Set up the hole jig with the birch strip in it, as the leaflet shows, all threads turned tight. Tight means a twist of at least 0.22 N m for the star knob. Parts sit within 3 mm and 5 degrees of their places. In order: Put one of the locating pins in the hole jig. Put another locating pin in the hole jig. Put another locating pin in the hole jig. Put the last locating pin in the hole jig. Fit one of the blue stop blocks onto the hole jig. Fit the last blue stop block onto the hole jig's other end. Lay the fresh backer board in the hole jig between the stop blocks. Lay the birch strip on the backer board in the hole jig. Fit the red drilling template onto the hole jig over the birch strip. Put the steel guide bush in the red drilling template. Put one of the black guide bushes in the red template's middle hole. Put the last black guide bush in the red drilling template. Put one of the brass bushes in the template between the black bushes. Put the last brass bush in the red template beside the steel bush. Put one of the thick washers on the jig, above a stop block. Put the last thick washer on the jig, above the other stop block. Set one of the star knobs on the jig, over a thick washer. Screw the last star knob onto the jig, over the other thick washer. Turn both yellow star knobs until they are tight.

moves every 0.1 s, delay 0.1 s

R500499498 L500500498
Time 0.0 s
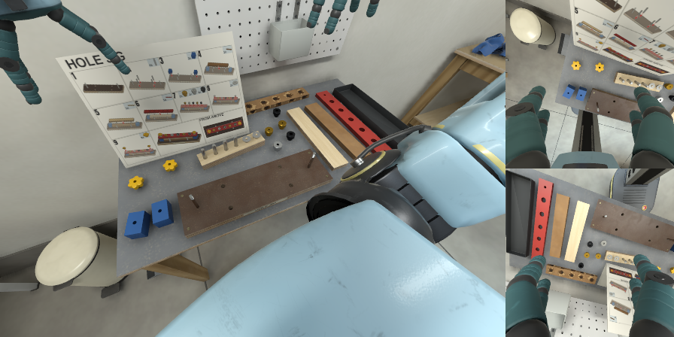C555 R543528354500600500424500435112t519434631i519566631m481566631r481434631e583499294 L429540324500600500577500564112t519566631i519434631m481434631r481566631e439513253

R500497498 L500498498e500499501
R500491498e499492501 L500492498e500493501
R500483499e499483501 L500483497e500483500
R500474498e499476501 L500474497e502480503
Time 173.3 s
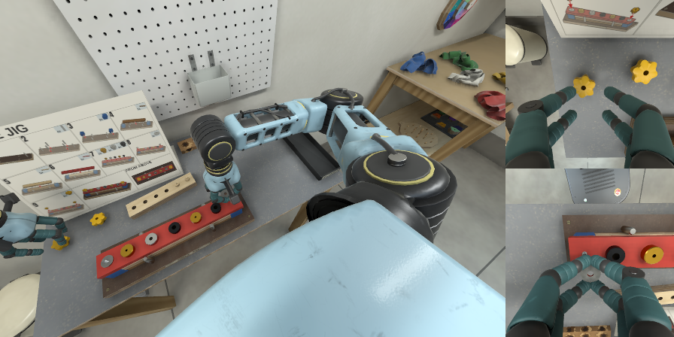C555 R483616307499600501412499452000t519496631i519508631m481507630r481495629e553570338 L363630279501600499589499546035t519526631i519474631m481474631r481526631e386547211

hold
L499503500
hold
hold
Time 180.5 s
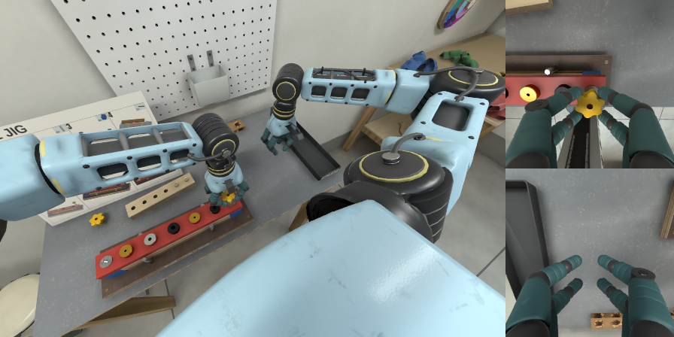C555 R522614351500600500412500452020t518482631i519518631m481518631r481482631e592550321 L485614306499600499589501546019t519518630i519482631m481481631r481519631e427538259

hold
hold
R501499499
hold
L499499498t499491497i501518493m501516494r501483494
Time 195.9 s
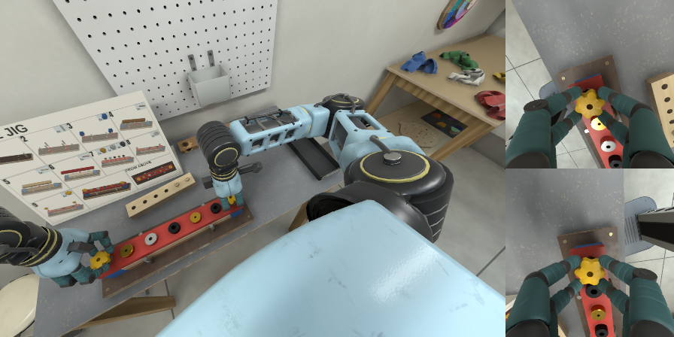C555 R485618306500600500524500403022t519481630i519519631m481518631r481483631e555573337 L411618266500600500496500600020t519518631i519482631m481481630r481519631e386536198

R501499498499577500500 L500500499500578500500i501514495m501514495r501487496
R500499498499577500500 L500500499501578500500i501514495m501514495r501487496
R500499498499576500500 L500500499501578500500i501514495m501514495r501487495e500501500
R500499498500576500500 L500500499500578500500i501513495m501514495r501486495
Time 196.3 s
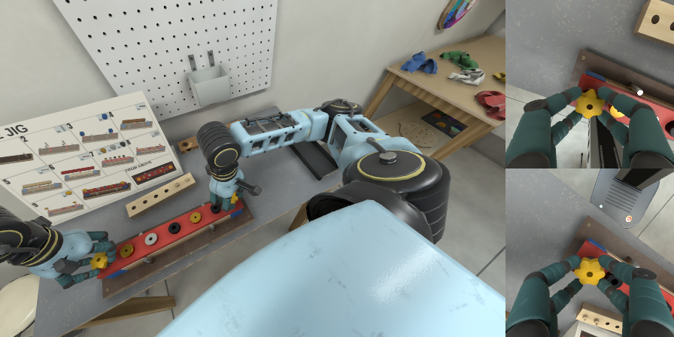C555 R486618306500600500444500417022t519481630i519519630m481517631r481483631e555576336 L411618266500600500572500569020t519518631i519482631m481481630r481519631e386537198

R500499498500577500500e499505498 L500500499500578500500i501513495m501514495r501486495
R500499498500577500500e500499501 L500500499500578500500i501514495m501514495r501487496
R500499498500577500500 L500500499500578500500i501513495m501514495r501487496
R500499498500577501500 L500500499500578500500i501513495m501514495r501487495
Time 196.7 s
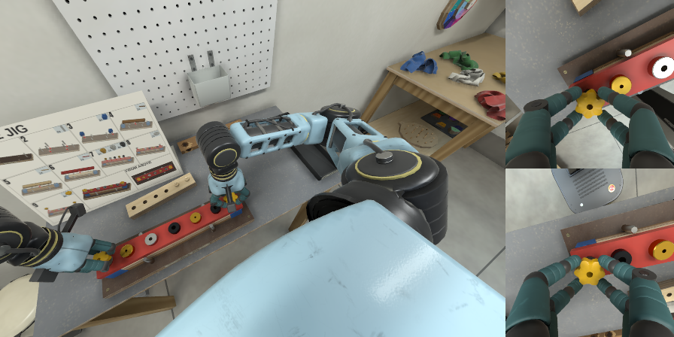C555 R485618306500600500401500485021t519481630i519519630m481517631r481483631e554578335 L411618266500600500600500492020t519518631i519482631m481482630r481519631e386537198

R500499498500577501500e500500500 L500500499500578500500i501513495m501513495r501486495e500501501
R500499498500577501500e500497501 L500500499500578500500i501513495m501513495r501486495
R499499498500577500500 L500500499500578500500i501513495m501513495r501486495
R499499498499577500500e499501500 L500500499500578500500i501513495m501513495r501486495
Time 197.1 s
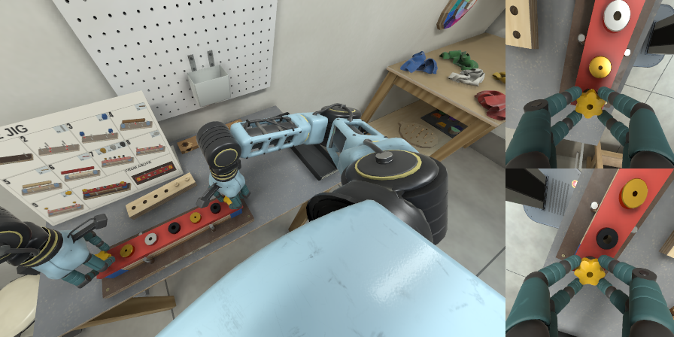C555 R486618306500600500422500563021t519481630i519519630m481517631r481483631e554578335 L411618266500600500561500421020t519518631i519482631m481482630r481519631e386538198

R499499498500577501500e499498501 L500500499500574500500i501513495m501513495r501486495
R499499498500576501500 L500500499500555500500i501513495m501513495r501486495
R499499499500576500500 Li501513495m501513495r501486495
R499499499500577500500 Li501513495m501513495r501487495
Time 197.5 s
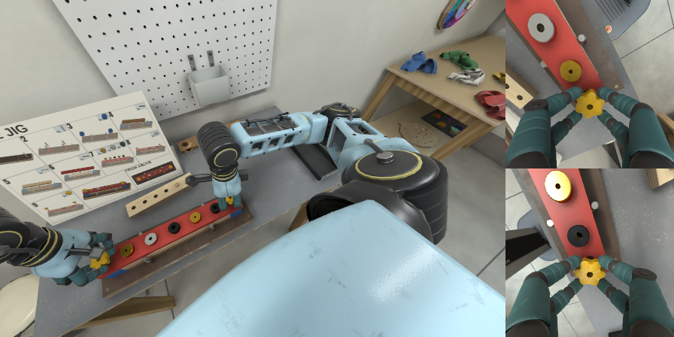C555 R486618306500600500494500600021t519482630i519519630m481518631r481483631e554578335 L411618266500600500486500401020t519518631i519482631m481482630r481519631e386538198

R499499499500573500500e499507497 Li501513495m501513495r501487495
R499499499500554500500 Li501513495m501513495r501487495
Li501513495m501513495r501487496
R499499499500513500500 Li501513495m501513495r501487496
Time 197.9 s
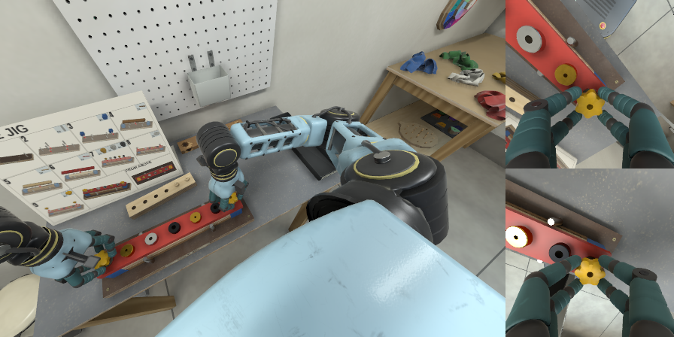C555 R486618306500600500565500576021t519482630i519519631m481518631r481483631e554580334 L411619266500600500475500403020t519518631i519482631m481482630r481519631e386538198

Li501513496m501513495r501487496
Li501513495m501513495r501486495
Li501513495m501513495r501486495
Li501513495m501513495r501486495
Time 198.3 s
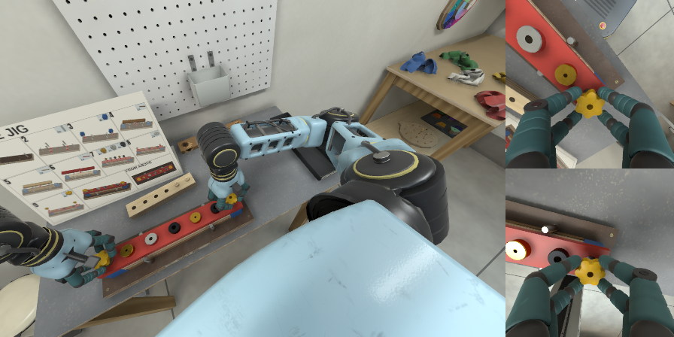C555 R485618306500600500574500568021t519482630i519519631m481518631r481483630e554581334 L411619266500600500475500403020t519518631i519482631m481482630r481519631e386538198

Li501513495m501513495r501486495
L499500499i501513496m501513495r501486496
Li501513496m501513495r501486496
Li501513496m501513495r501487496
Li501513495m501514495r501487495
Li501514495m501514495r501487495
Li501514495m501513495r501487495
Li501513495m501513495r501487495
Li501513495m501513495r501487496
Rt500504499i500493498m500493498r500507498 Lt500496499i501507498m501507498r501493498
R500499499500498501500t500499500i500499500m500499500r500499500 L499501499500499500500t500501500i500500501m500501500r500500501
R500499499500497501500t500498500i500502500m500502500r500498500 L499501499500498500500t500502500i500498500m500498500r500502500
R500499500500495500500t500496500i500504500m500504500r500496500 L499501499500496500500t500504500i500496500m500496500r500504500
R499499499500482500500 L499501499500482500500t500504500m500496500r500504500
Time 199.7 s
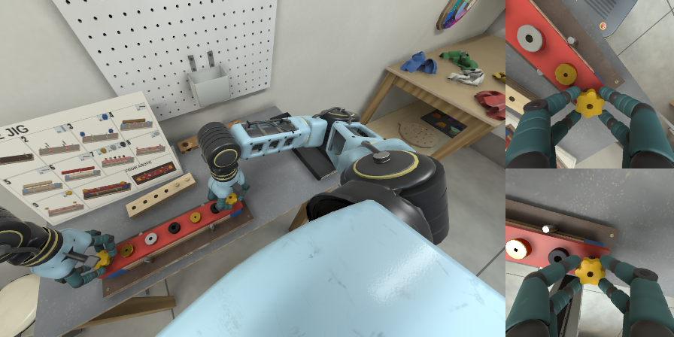C555 R485618306499600500573501569025t519480630i519521631m481520631r481481631e554580334 L410619266500600500476500403024t519520631i519480631m481480631r481521631e385538198

R499499500501460500500t500497500 L500500499500459500500i500497500r500503500
R500500499501439500500t500499500m500502500 L500500499500438500500i500498500m500499500e501498502
R501500500501426500500r500499500 L501499499500425500500
R501500499500420500500 L501499500500420500500t500501500i500499500
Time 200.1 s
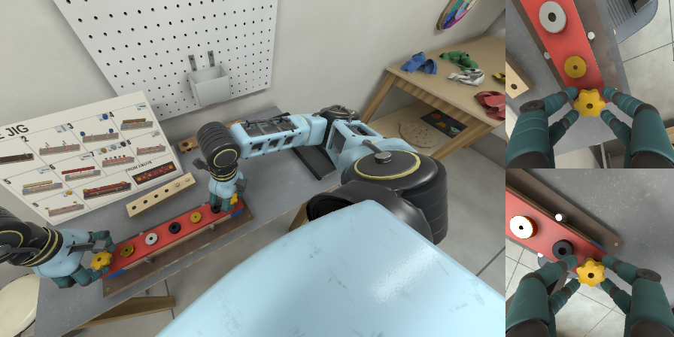C555 R485618306500600500538500593031t519477630i519524631m481523631r481479631e555579335 L410619266500600500519500402031t519523631i519477631m481477631r481524631e386538198

R501499500500418500500m500500499 L501499500500418500500i500499500m500499500r500501500e500499501
R501499499500418500500m500501500r500499500 L501499500500417501500i500499500
R501499499500418500500r500499500 L501500499500417501500t500501500e500497501
R501500499500418500500 L501500499500417501500m500499500
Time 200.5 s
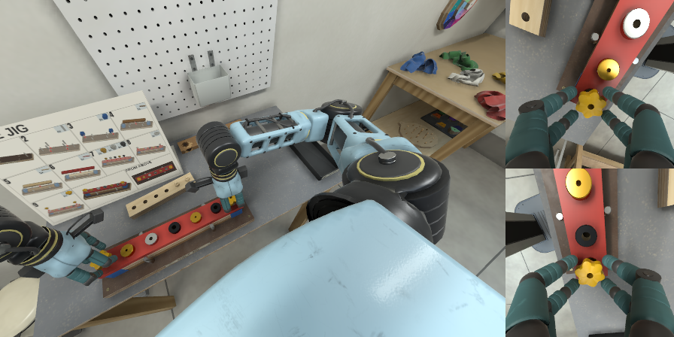C555 R485618306500600500453500588031t519477630i519524631m481524631r481477631e555576336 L411619266500600500588500453033t519524631i519476631m481476631r481525631e386538198

R500500500500418500500 L501499499501417500500
R500500500500418500500t500499500r500499500e499489504 L501499499501417500500e501498501
R501499500501418500500r500499500 L500499499501417500500
R501499499501418500500 L500500499500417500500
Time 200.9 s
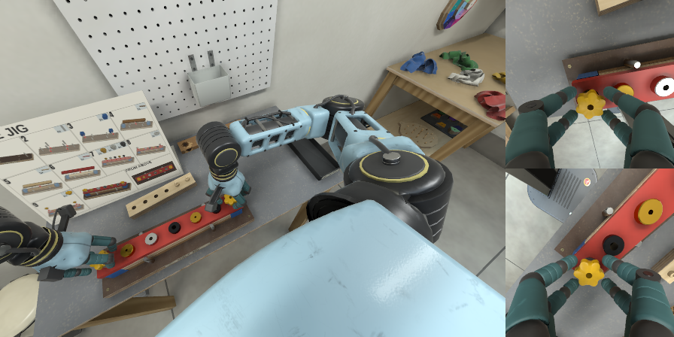C555 R485618306500600500402500519032t519477630i519524631m481524631r481477631e555574337 L411619266500600500592500539033t519525631i519475631m481475631r481525631e386538198

R501499499501418500500i500501500r500499500 L501500499500418500500e501496503
R501500499500418500500t500499501 L501500499500418500500
R500500499500418500500 L501499500500417500500
R501500499500418500500m500501500 L501499500500417500500
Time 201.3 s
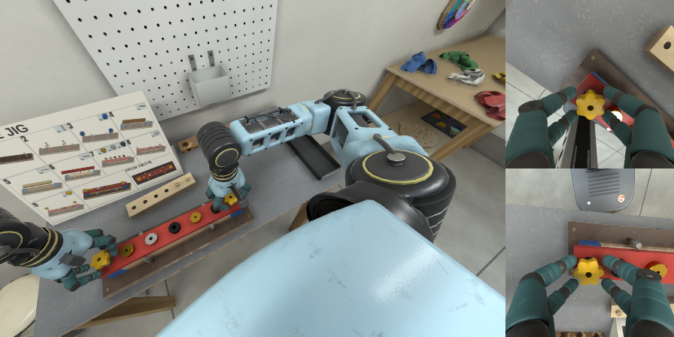C555 R485618306499600500423500436033t519475631i519525631m481524631r481476631e555571338 L411619266500600500527500596033t519525631i519475631m481475631r481525631e386536198

R501499499501418500500 L500499500500417500500e500499501
R501499500501418500500 L500500499500417500500
R500499500501417500500 L500500499500417500500
R500500500501417500500e498491503 L501499499500417500500e501497503
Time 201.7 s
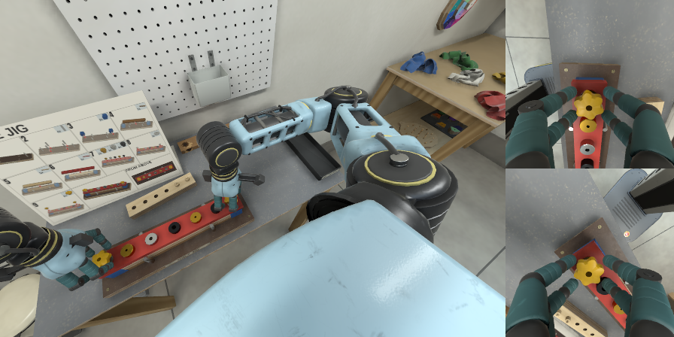C555 R486618306499600500501500400034t519475631i519525631m481525631r481475631e555569338 L410619266500600500442500581033t519525631i519475631m481475631r481525631e386536198

R500500499501418500500 L501499499500417500500
R501500499501418500500 L501499500500417500500
R501499499500418500500 L501500499500417500500e501497503
R501499499500418500500 L501500499500417500500
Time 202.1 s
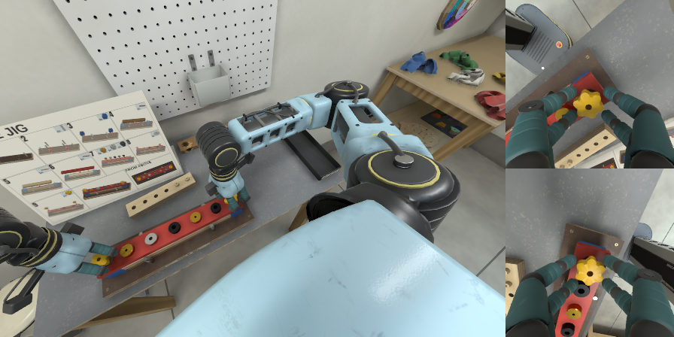C555 R485618306500600500579500438034t519475631i519525631m481525631r481475631e554566339 L410618266500600500400500505033t519525631i519475631m481475631r481525631e386536199

R501499500500418500500 L501500499500418500500
R501500499501431500500 L501499500500431500500
R501500500501455500500 L500499500500455500500
L500499499500477500500
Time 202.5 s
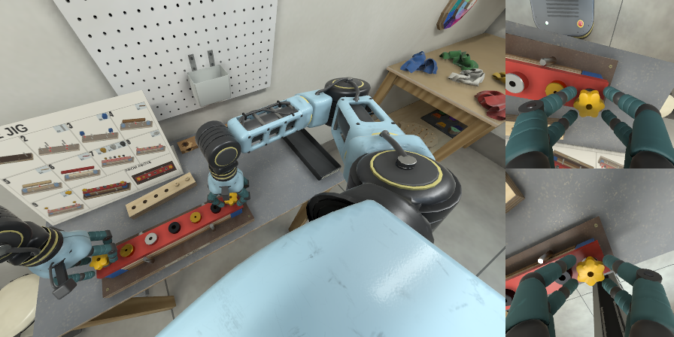C555 R485618306500600500599500516034t519475631i519525631m481525631r481475631e554564340 L411618266500600500429500429033t519525631i519475631m481475631r481525631e387535199

R501500499500492500500
L501500499
hold
hold
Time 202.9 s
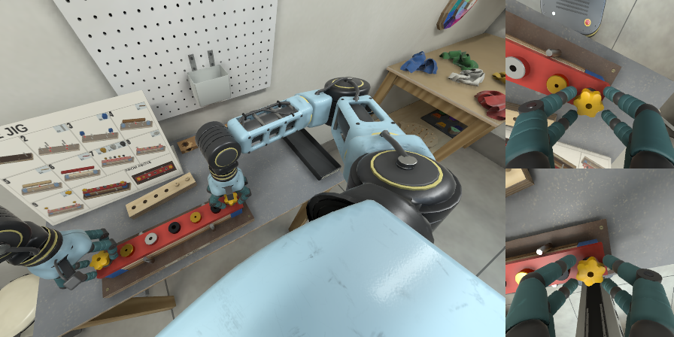C555 R486618306500600500596500528034t519475631i519525631m481525631r481475631e554564340 L410618266500600500439500421033t519525631i519475631m481475631r481525631e387535199

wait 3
L501499499
hold
hold
R500499500500501500500t499505500i500495500m500495500r500505500 L501499499500501500500t500496500i500505500m500504500r500495500
R500499500500502500500 L501499499500502500500
Rt500505500m500495500 L501499499500503500500t500496500i500505500m500504500r500495500
R501500499500503501500t500505500i500500501m500498500r500505500 L501500499500504500500t500496500i500501500m500504500r500495500
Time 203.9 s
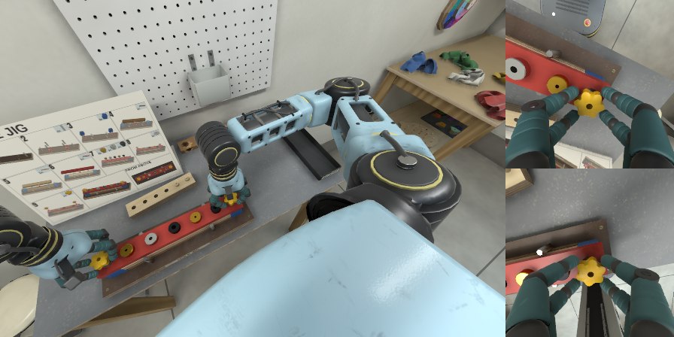C555 R485618306500600500596500527027t518479631i519522631m481522631r481479631e554564340 L411618266500600500438500422027t519522631i519478631m481478631r481521631e387535199

R501500499500506501500t500501500i500501500m500501500r500505500 L501500499500506500500t500496501m500504501r500499500e500497501
R501500499500513500500 L501500499500512500500t499500500i500503499m500501500r500498499
R501500499500532500500t500504499i500494499m500494499r500503499 L501500500500532500500t500497498i500509497m500506498r500492497
R501500499500553500500t500509497i500488497m500488497r500507497 L501500500500553500500t500494497i500515495m500511495r500487495
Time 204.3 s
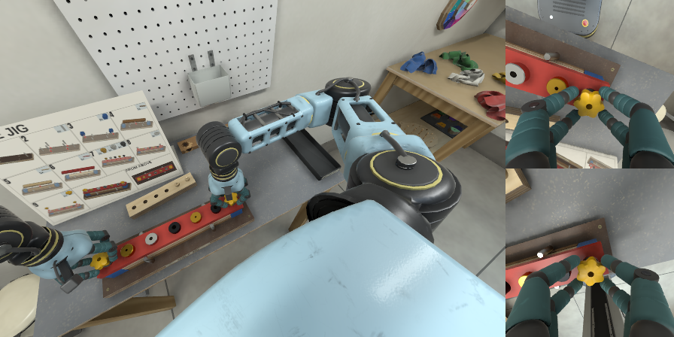C555 R486618306500600500598500519027t518480632i519523631m481522631r481482631e555565340 L411619266500600500431500427025t519520631i519478631m481480631r481520631e387535199

R501499499500569500500t500512496i500483495m500484495r500512495 L500500500500570500500t500491497i500517495m500514495r500484495e500501501
R501499499500577500500r500513495e498503499 L500499499500578500500i500515495
R501499499500580500500 L500499499500581500500r500486495
R500499499500581500500i500486495m500489496 L500499499500582500500
